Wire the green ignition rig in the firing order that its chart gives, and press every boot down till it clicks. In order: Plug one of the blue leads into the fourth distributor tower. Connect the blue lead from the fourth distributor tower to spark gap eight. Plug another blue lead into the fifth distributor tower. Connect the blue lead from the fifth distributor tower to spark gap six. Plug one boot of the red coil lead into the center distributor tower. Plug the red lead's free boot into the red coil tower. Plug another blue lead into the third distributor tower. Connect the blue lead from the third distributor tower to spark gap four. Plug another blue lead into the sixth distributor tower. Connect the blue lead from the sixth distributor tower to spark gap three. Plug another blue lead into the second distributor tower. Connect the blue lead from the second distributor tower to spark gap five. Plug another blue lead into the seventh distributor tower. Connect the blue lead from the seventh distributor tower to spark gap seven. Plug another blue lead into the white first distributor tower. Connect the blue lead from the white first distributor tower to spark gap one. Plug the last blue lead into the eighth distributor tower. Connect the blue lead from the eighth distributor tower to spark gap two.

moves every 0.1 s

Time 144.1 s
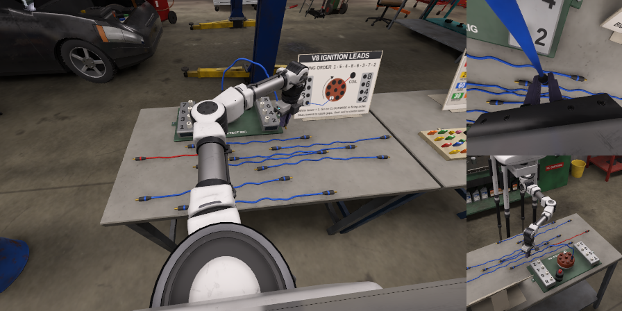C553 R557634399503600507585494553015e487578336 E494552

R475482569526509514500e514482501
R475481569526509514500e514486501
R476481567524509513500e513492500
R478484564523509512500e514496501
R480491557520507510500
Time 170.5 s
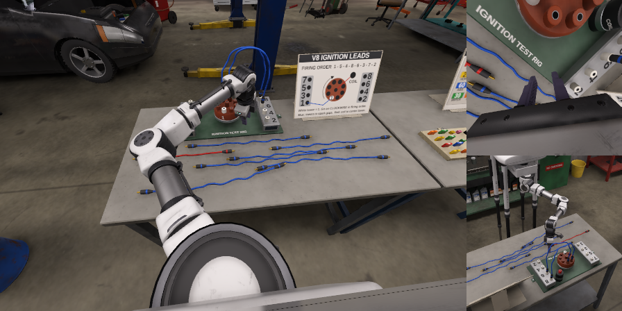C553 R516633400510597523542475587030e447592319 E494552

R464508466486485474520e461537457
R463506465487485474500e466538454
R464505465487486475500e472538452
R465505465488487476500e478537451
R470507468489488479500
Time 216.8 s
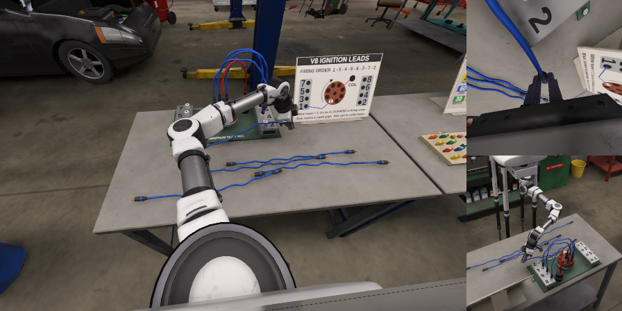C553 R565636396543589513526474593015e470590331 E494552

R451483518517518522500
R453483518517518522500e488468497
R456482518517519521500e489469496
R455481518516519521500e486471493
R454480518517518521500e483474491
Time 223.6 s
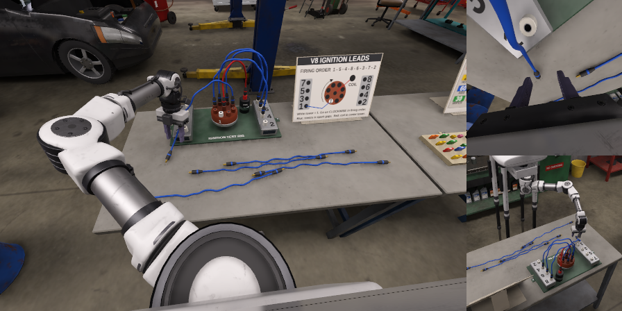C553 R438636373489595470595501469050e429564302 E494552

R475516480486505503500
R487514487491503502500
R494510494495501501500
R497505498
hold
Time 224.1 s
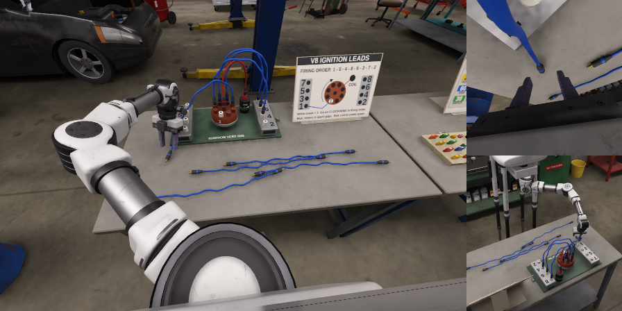C553 R433642368486590460594499465050e430568304 E494552

hold
hold
hold
R500499500
R500498500
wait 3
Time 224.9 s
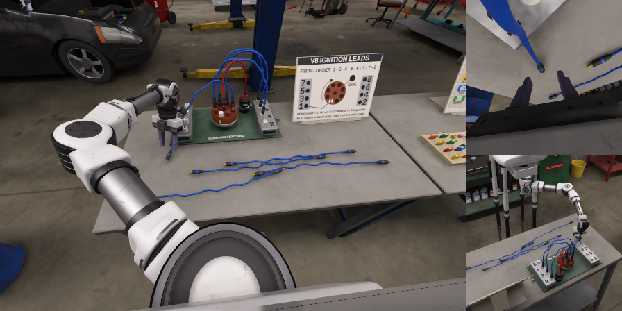C553 R433641368486591460594500466050e430568304 E494552

R497505497502501499479
R494510493504502499500
R492515490505502498500
R493519490505502498500
R495520494e493507491
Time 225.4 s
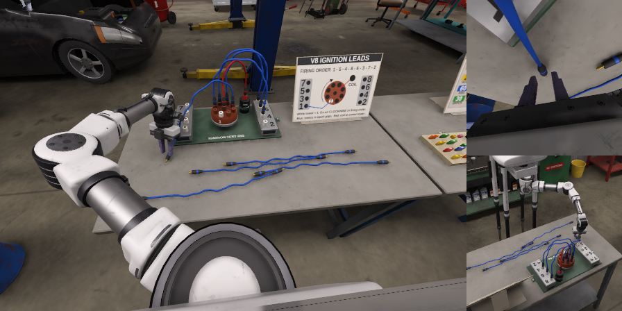C553 R429648364487593467593500462029e425570297 E494552

R498517498e499505499
R500513501
R501509501
R501505501
hold
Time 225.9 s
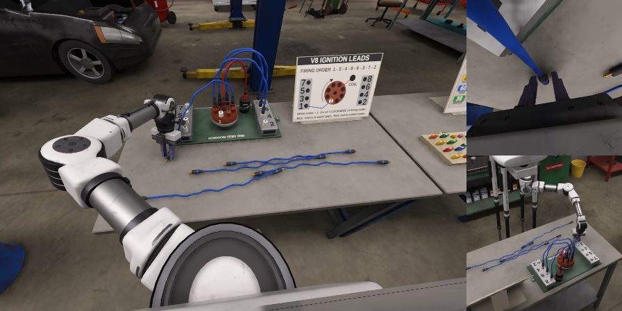C553 R429653364487593467593500462029e425572298 E494552

R500500500
R500500500501500500471
hold
R499500500500500500500
hold
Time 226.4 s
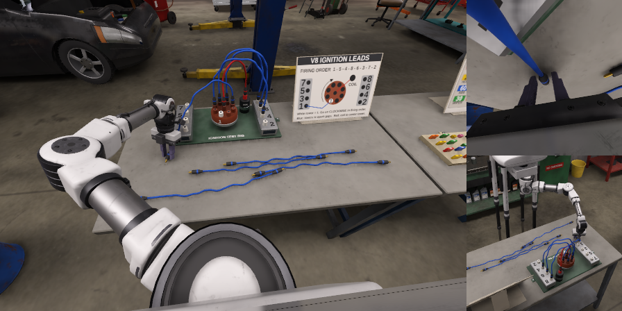C553 R429654364487594467593500462024e425572297 E494552

R500500500
hold
hold
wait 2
R500495500
R500488501501500499500
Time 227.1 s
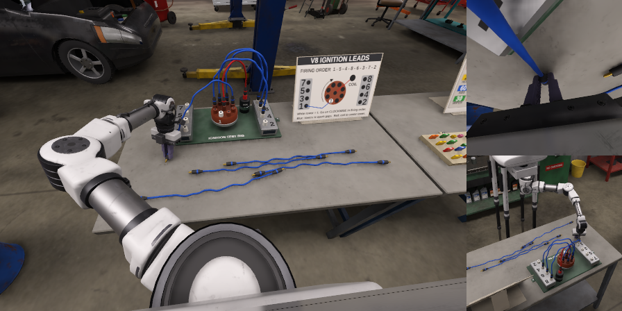C553 R429653364487594467593500462015e425572297 E494552

R501479504505500498500
R503472509511500496500e492483484
R507468520518501492500
R511468531524501489500
R513472539528500488500
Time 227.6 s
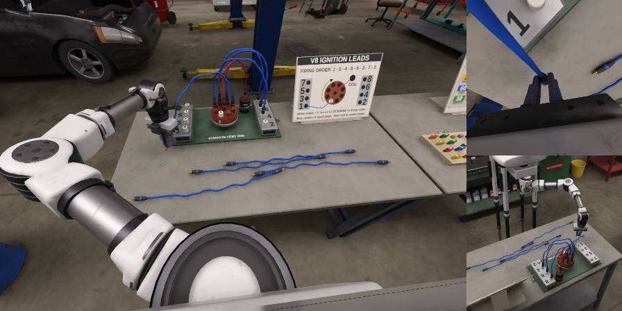C553 R432639373497600492592499461015e420566289 E494552

R514475543530500487500e488510479
R515474545531501487500e489514480
R514473545531501487500e491520485
R514477545530500487500e493526488
R514483544529500488500
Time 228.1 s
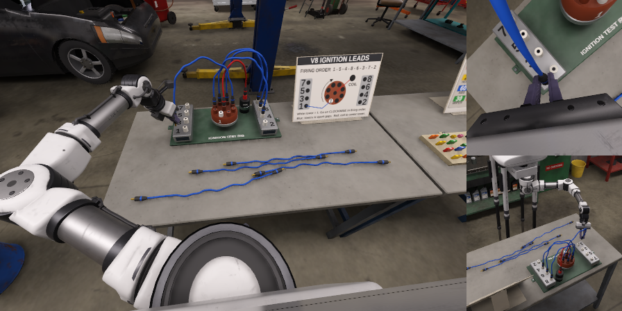C553 R440625396520588544592499460015e415574280 E494552

R513493539524500490500
R511504531518500493500
R508509521510500496500
R505510512504500498500
R503506505
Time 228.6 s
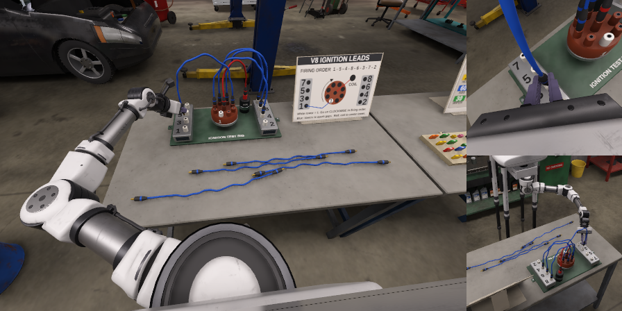C553 R445626410529570565591500459015e416588282 E494552

hold
hold
R500506500500500501500
R500511501e501500501
R500512501499500501500e501501501
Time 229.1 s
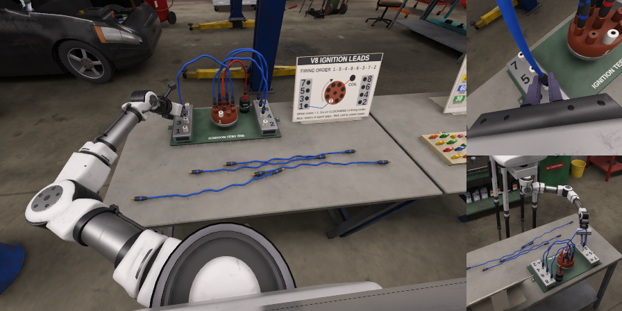C553 R445629411529570565591500459015e416589282 E494552

R500509500e501503502
R500510499e500504499
R500510500
R500514500
R500516502500500500500
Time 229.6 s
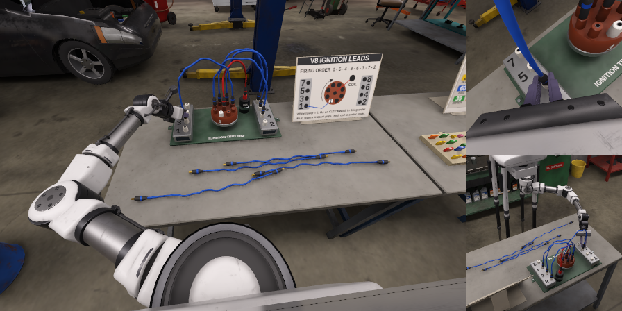C553 R445633410528570565591501459015e416590283 E494552

R500514502
R500516502
hold
hold
R501509502
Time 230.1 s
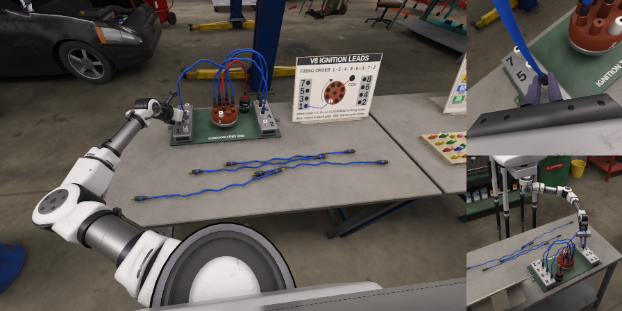C553 R445634411529569566591501459015e416592282 E494552

R501505502
R501502502
R501500502
R501499502
hold
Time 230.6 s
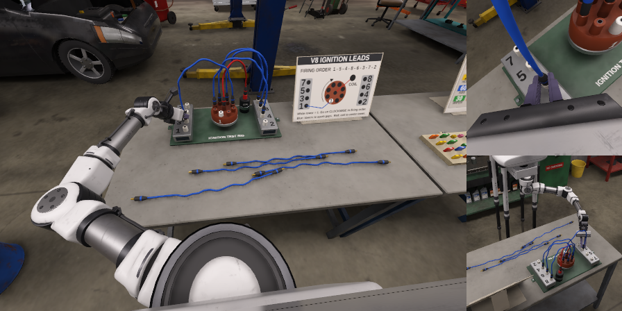C553 R445634410528571565591501459015e417591282 E494552

hold
R500500500500500500500
hold
hold
hold
R500500500500500500510
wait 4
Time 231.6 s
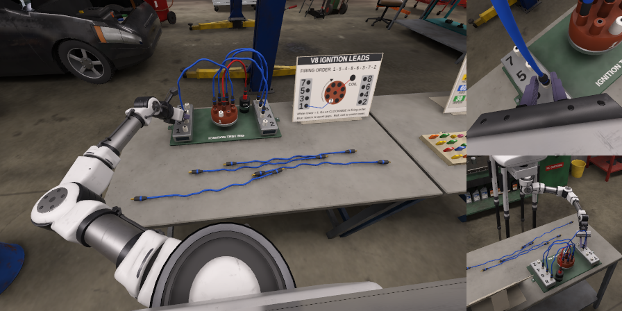C553 R445634410528571565591501459025e417591282 E494552

hold
R500499499
R499496497
R498491493499501501500
R498486484497503504500
R501485475494505508500
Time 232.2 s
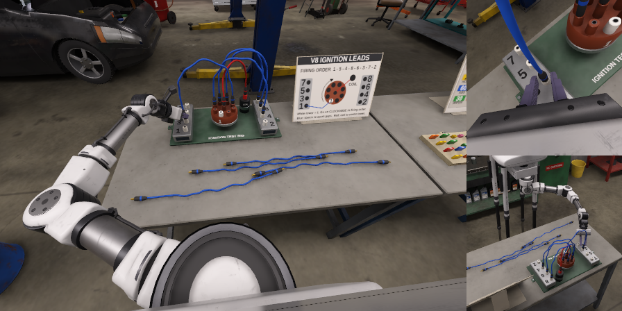C553 R445631406528572563591502458025e415589279 E494552

R508487467490508513500e494466489
R519492461487512517505e498459497
R528498457485513520500e502458502
R535504457484514521500e507459510
R540509460483514522500e513461520
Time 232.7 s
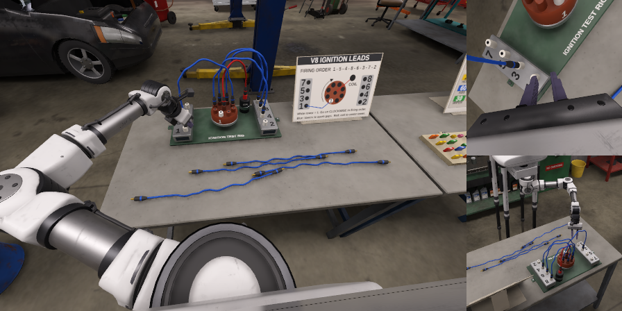C553 R455627386512591541577517439028e415569278 E494552

R541511465482514523500e520465532
R542513471482515523500e527469541
R542513477482515522500
R543513481482514522500
R544511483483514523520
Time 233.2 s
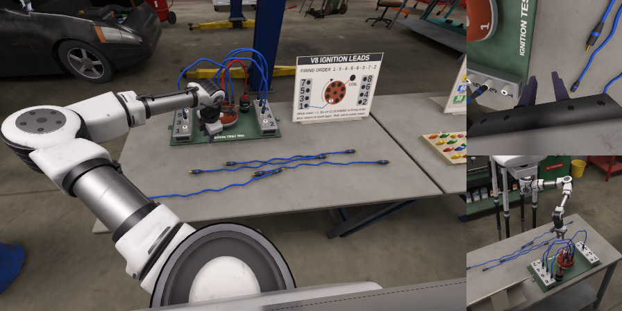C553 R477633371479597511549521415030e430555300 E494552

R544508483483514523500e555490553
R544506482483514521500e558494548
R542505480484513520500
R536507479486512518500
R526511480489510516500
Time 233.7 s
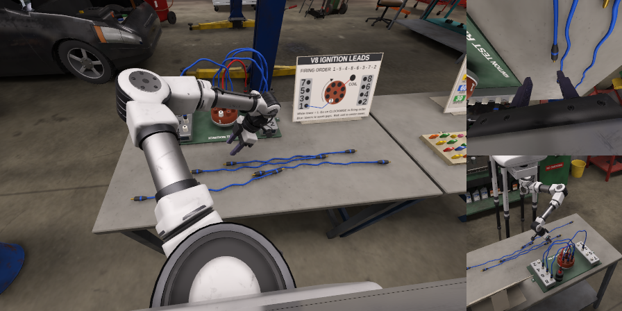C553 R498636362446584495523509403050e459554324 E494552

R516512484491508512500
R508511490494505508500
R502508495496502504500
R500505498
hold
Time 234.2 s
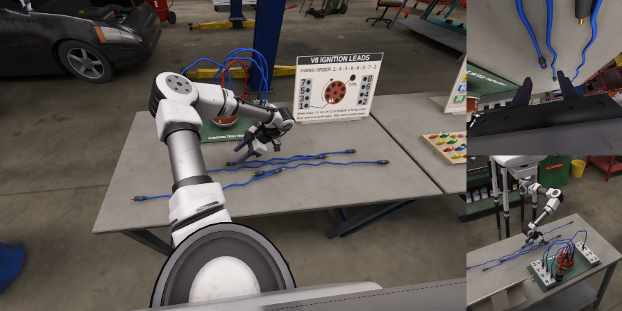C553 R504642356433573492512500401050e469558329 E494552

hold
hold
R495504499500500501477
R489509499500501503500
R485515499500501503500
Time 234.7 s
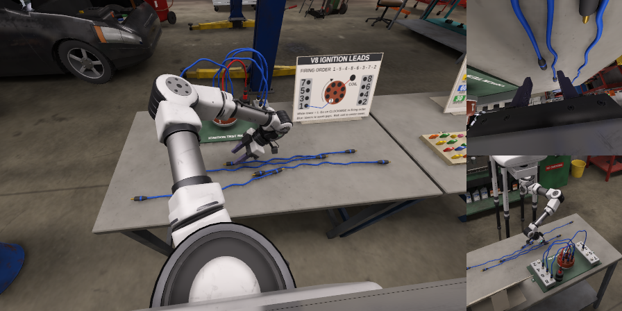C553 R501644356431572492511500401043e468559329 E494552

R484518499500500503500e499506501
R488518499
R494516499500500501500
R497513499
R498509500
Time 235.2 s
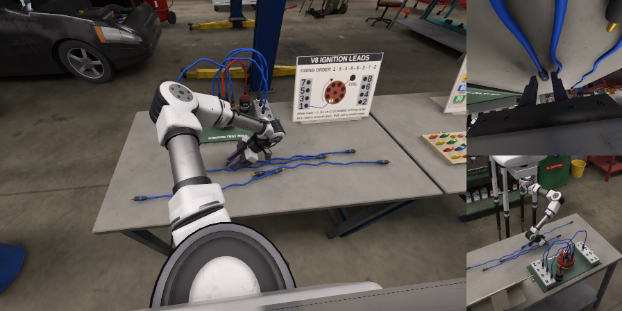C553 R497652356429570492512500401027e468564330 E494552

R499505500
hold
R500500500
R500500500500500500473
hold
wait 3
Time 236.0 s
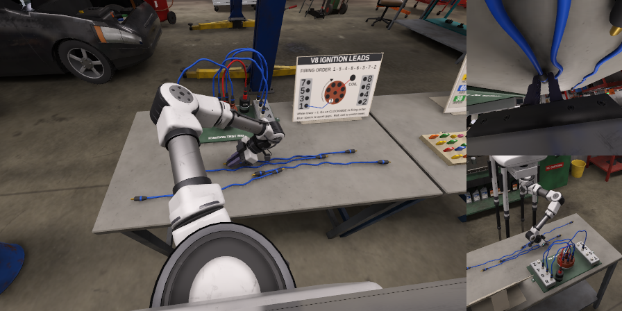C553 R496654356429570492512500401016e468565330 E494552

hold
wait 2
R500495500
R500489500501499499500
R499481503504497497500
R498475506508493494500
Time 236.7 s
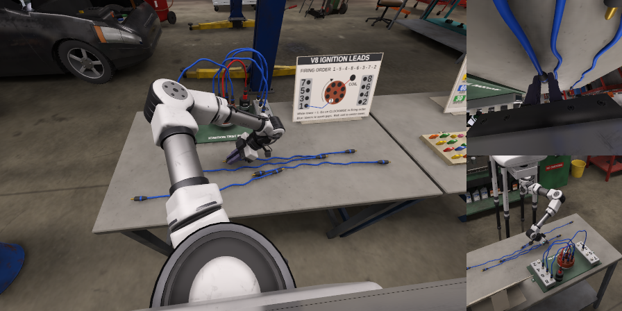C553 R496649356430571492513503401015e466562329 E494552

R496473513513488490500e478477484
R494475520516485486500
R492478526519483484500
R491481531520482484500
R491483533521482484500e474493480
